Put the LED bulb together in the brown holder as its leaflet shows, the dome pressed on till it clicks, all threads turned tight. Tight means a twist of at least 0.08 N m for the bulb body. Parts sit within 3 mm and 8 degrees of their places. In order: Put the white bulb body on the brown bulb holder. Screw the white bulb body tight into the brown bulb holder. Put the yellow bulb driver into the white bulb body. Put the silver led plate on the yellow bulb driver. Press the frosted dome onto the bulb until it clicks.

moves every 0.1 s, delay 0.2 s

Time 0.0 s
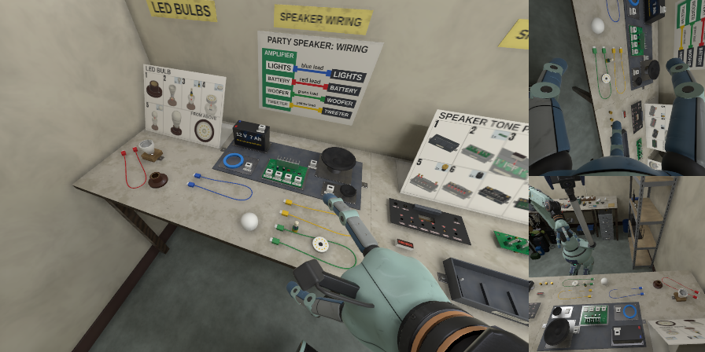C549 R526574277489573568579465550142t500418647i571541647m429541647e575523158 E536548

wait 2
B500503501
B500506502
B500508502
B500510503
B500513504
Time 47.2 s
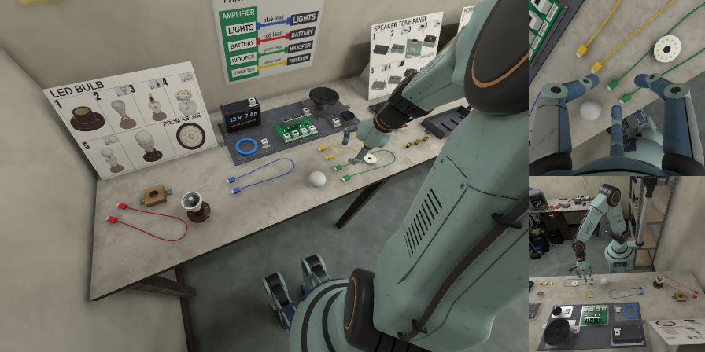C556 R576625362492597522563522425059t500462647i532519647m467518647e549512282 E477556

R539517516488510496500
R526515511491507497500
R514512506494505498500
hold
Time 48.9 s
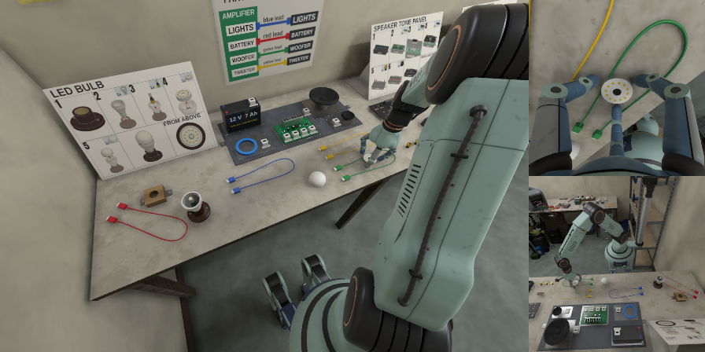C556 R599644369500600500548500412059t500462647i532519647m467518647e564529308 E477556

Rt500506500i496498500m505497500
hold
Rt500506500i496498500
Rt500506500i496498500m505497500
Rt500506500i496498500m505497500
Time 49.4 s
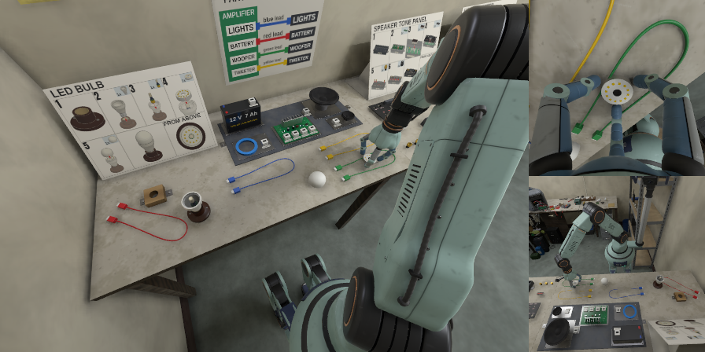C556 R599644369500600500548500412052t500466647i530517646m470517647e564529308 E477556

Rt500506500i496498500m505497500
Rt500502499i498499499m503499499
Rt500505498i494496498m507496497
hold
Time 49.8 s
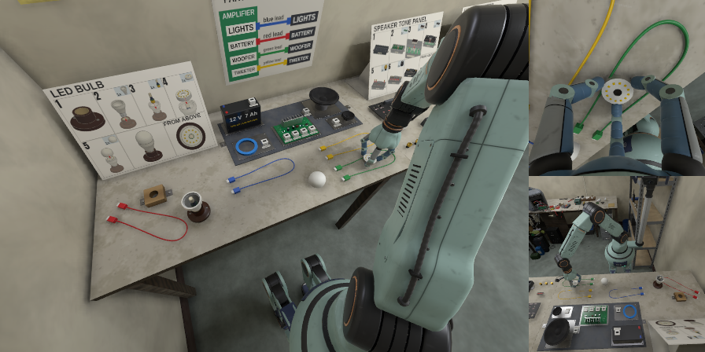C556 R599644369500600500548500412044t500471647i527516647m474515647e564529308 E477556

Rm506497498
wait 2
R500494500
R499487499500499500500
R491480496500496500500
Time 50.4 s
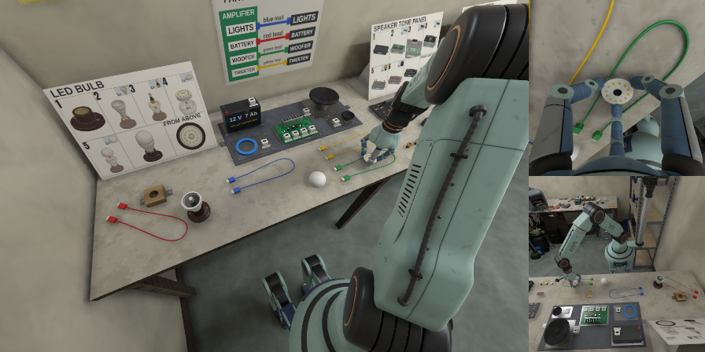C556 R599644369500600500548500412043t500471647i527515646m475514647e564529308 E477556

R480477493500493500500
R468477489500490500500
R459479485500489500500
R454482484500488500500
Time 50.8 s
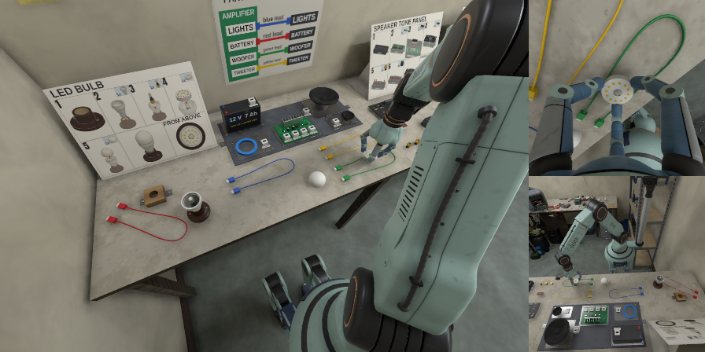C556 R594636367500600500553500415043t500471647i527515646m475515647e560525303 E477556

R453485483499487500500
R452487483499487501500
R452488483500488501500
R452489483500488501500
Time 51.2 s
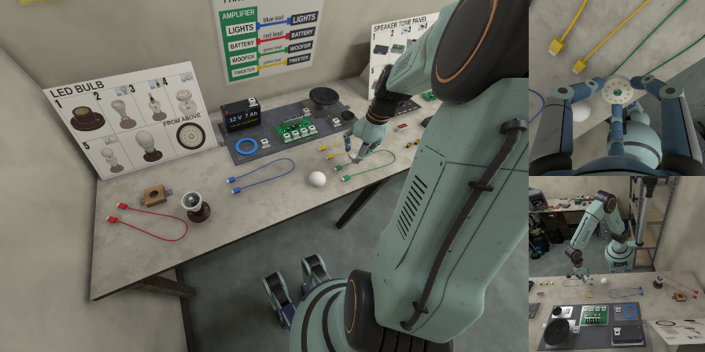C556 R575628360501600501568500427043t500471647i527515646m475515647e550517292 E477556

R451489482499487501500
R451490483499488501500
R451491483499488501500
R451492483499488501500
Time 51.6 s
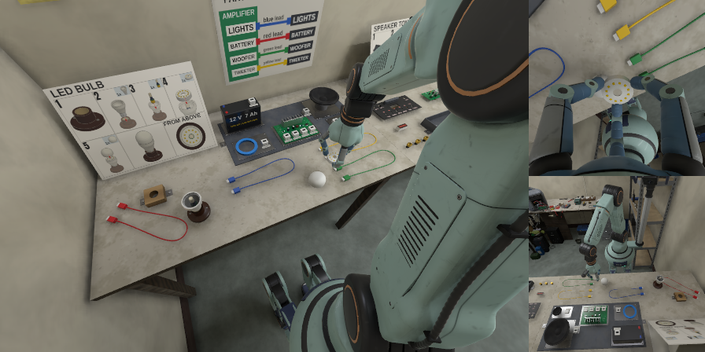C556 R553623353501600501581500441043t500471647i527515646m475515647e543512281 E477556

R450492483500487501500
R450493482500487501500
R451493482499488501500
R451494483499488501500i494497498m504496498
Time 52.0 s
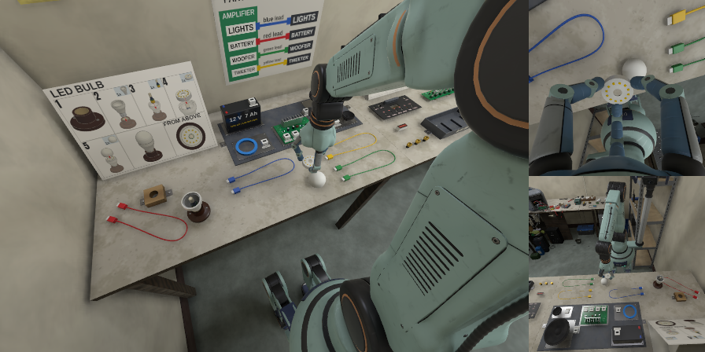C556 R531619345501600501590500457043t500471647i527515646m475515647e541509272 E477556

R449494484500487501500
R449495483500487501500
R451495483499488501500
R451496483499488501500
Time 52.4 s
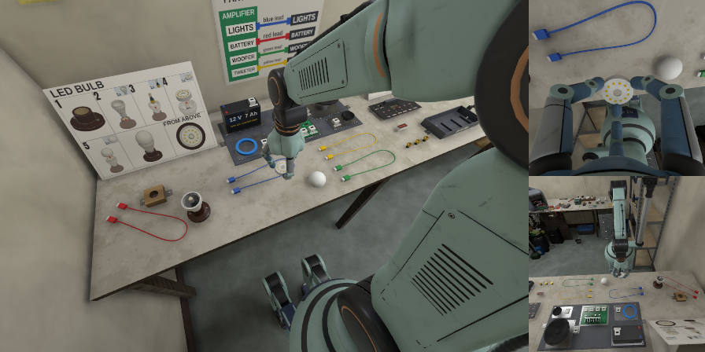C556 R509616337501600501597500475043t500471647i526515646m474514646e540508269 E477556

R450497483499488501500
R450497483499488501500
R450498484500487501500m506498498
R448499483500487501500
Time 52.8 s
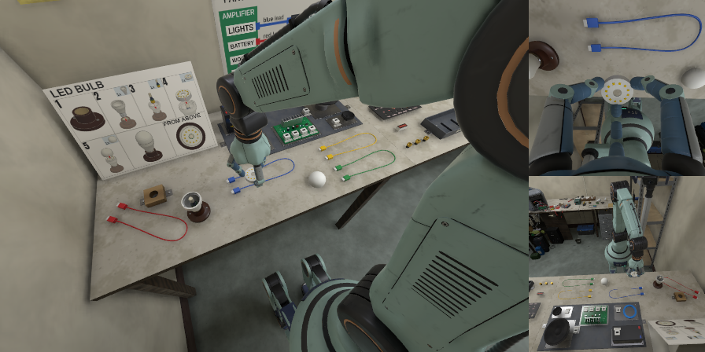C556 R487614329501600501600499494043t500471647i526516646m474514646e537509271 E477556

R449500483499488501500
R449502483499488501500
R451504483499488501500
R458509486500489501500
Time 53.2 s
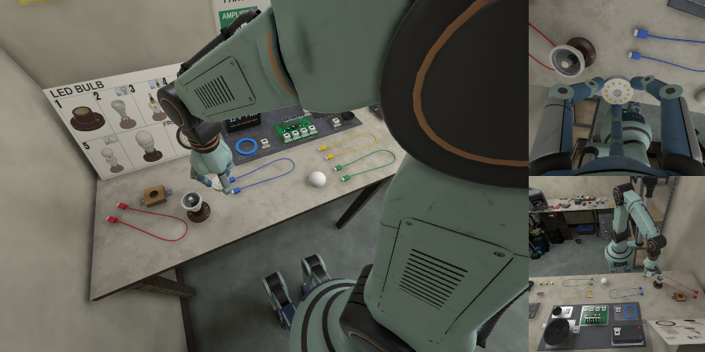C556 R465613321501600501599499513043t500471647i526515646m475514646e528512275 E477556

R469513490500492501500
R484512495500496501500
R495508499500498501500
R499504500
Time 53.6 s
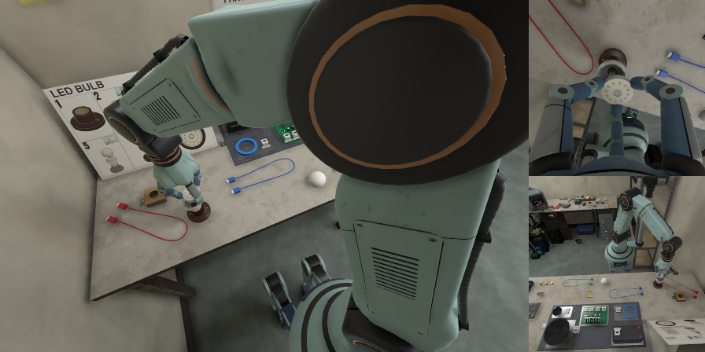C556 R447617315500600501596499529043t500471647i526515646m475514646e517517278 E477556

hold
hold
hold
R500504501499500500500
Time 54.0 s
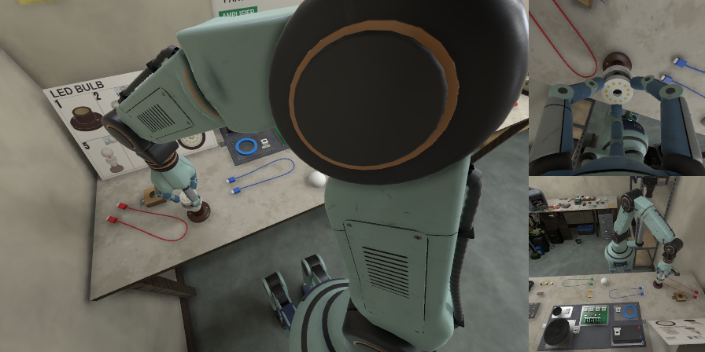C556 R446619314500600501595500531043t500471647i526515646m475514646e515517279 E477556

R500508501
R500508501
R500505500
R500503500t500505498m505497499
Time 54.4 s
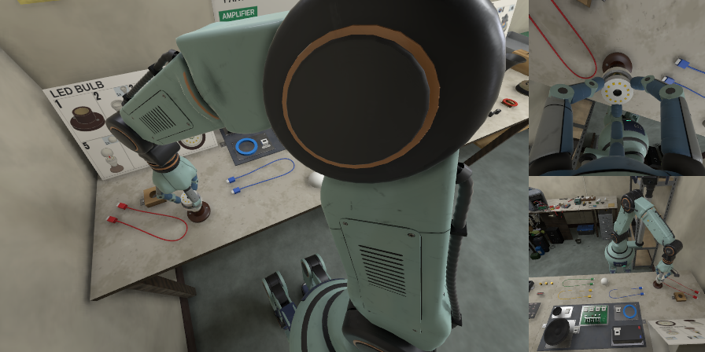C556 R446621315500600500595500531043t500471647i526515646m475514646e515518279 E477556

R500503500
R500502500
R500501500500500499500t500504499i496497499m504497499
Rt500501500i499499500m501499500
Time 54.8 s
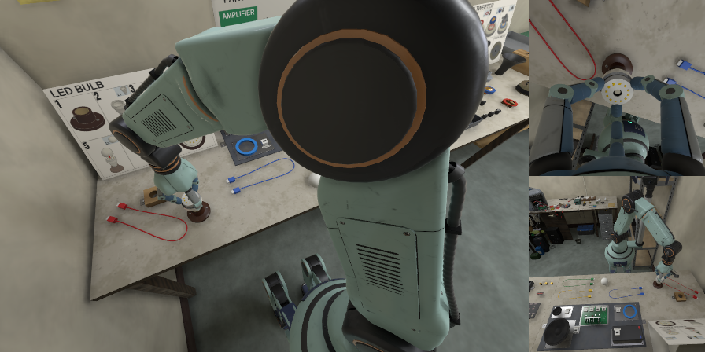C556 R446623315500600500595500531043t500471646i526516646m474515647e514518280 E477556

Rt500499500i501500500m499501500
Rt500497500i503501500m497502500
Rt500495500i504502500m496503500
Rt500494500i505503500m496502500
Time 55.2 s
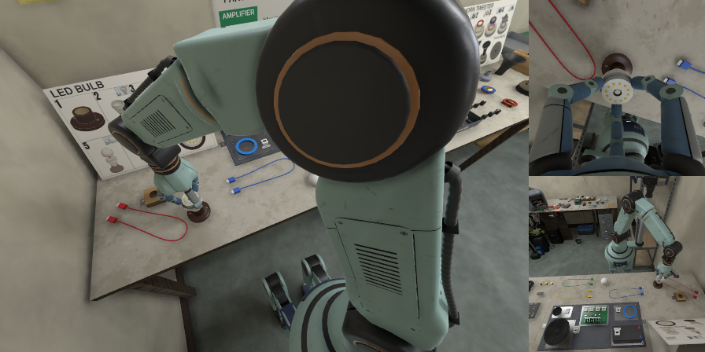C556 R446623315500600500595500531046t500470647i527516647m473515647e514519280 E477556

Ri502501500
Rt500498500
hold
hold
R500491500
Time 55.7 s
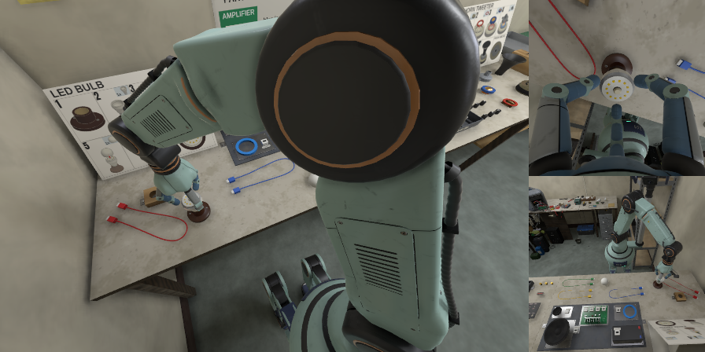C556 R446623315500600500595500531056t500464647i531518647m469517647e514519280 E477556

R502481500501501502500t500495500i505503500m495503500
R511480503505504508500t500493500i506503500m494504500
R522484506508506515500
R535488509511509522500
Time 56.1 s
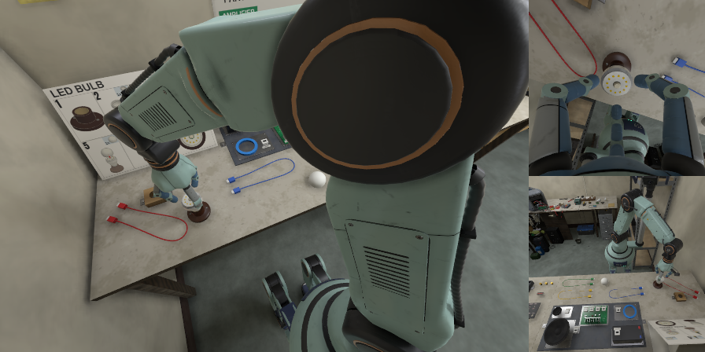C556 R447618315498600501596502529061t500461647i533519647m467519647e516517279 E477556

R542494511512511526500
R536498509509508521500
R526500507505506514500
R520501506503505510500
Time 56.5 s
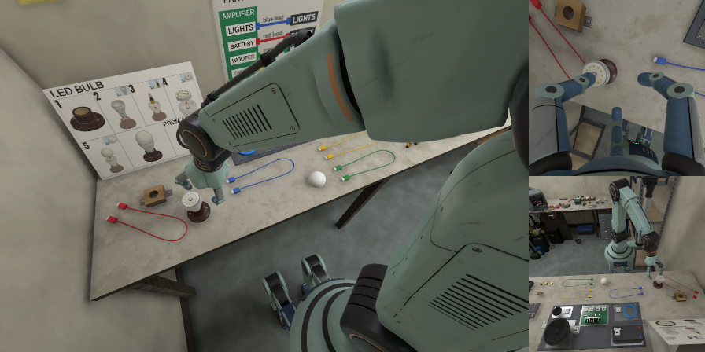C556 R461613320466592519593530519069t500457647i537521647m463521647e538508267 E477556

R521501506504505510500
R522501506504505510500
R522502507502505509500
R522503508501504508500
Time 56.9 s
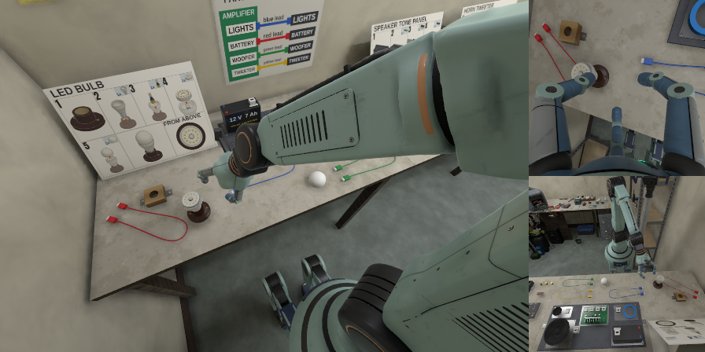C556 R470613323453584527588545514069t500457647i537521647m463521647e547506259 E477556

R522503507501504508500
R522503506501505508500
R526503509500506508500
R537504514498507509500
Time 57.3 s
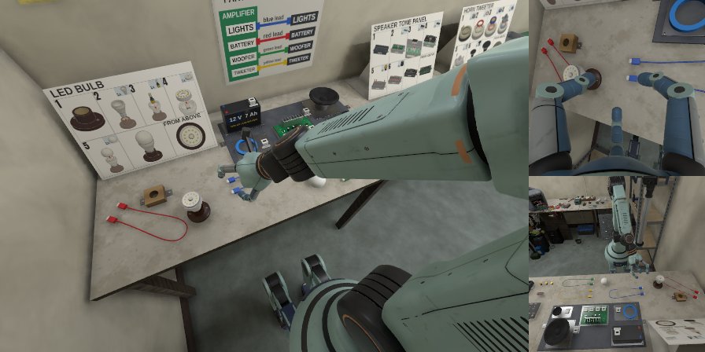C556 R480614326444577532582556509069t500457647i537521647m463521647e549506254 E477556

R547506517495509507500
R549507517491510502500
R548508516488510497500
R547509517486510491500
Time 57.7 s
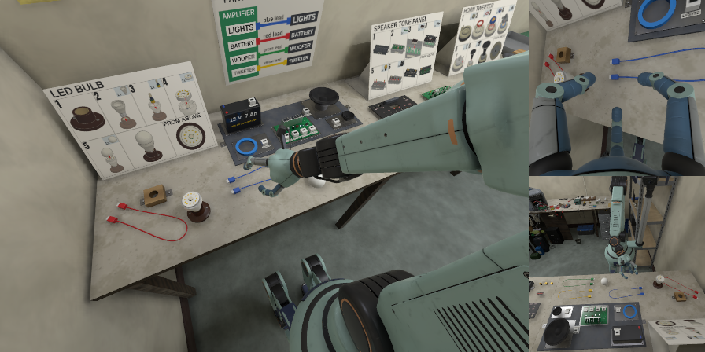C556 R498616332440572535576565496069t500457647i537521647m463521647e545506253 E477556

R547511517483511486500
R546512517481512481500
R544514517480512477500
R542516518481512474500
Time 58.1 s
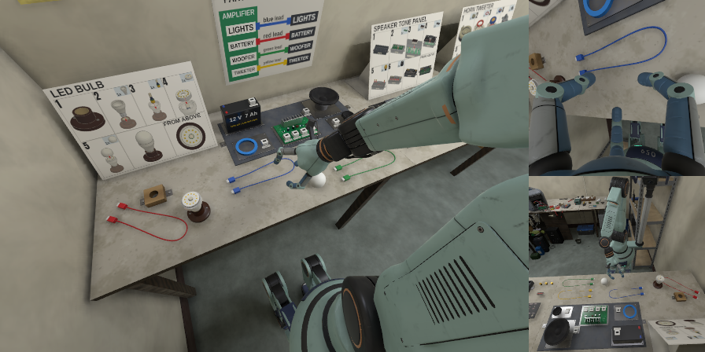C556 R520621339456586525581550470069t500457647i537521647m463521647e542506259 E477556

R535517516484510475500
R523516511489508480500
R513513507493505486500
R504506504497502493500
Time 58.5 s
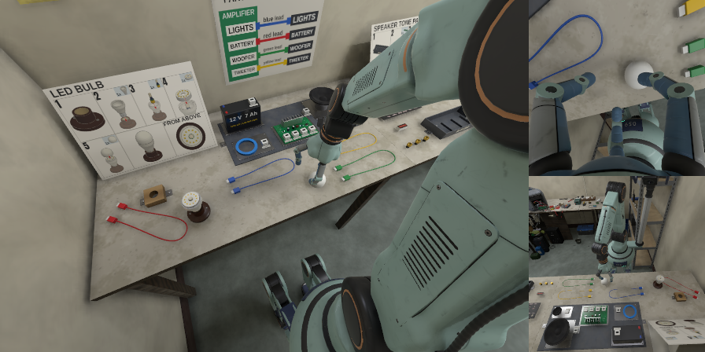C556 R537628345490599504585510448069t500457647i537521647m463521647e542509273 E477556

R500501502
hold
hold
R506498500500502499500
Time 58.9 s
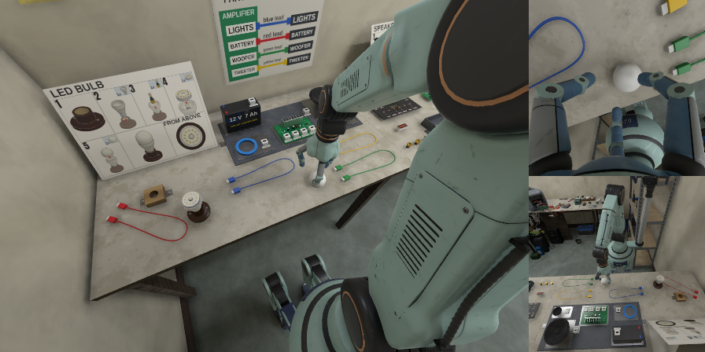C556 R540631346499600500583500445069t500457647i537521647m463521647e541511280 E477556

R513496499500504499500
R513499498500503500500
R508503499500502500500
R504503500
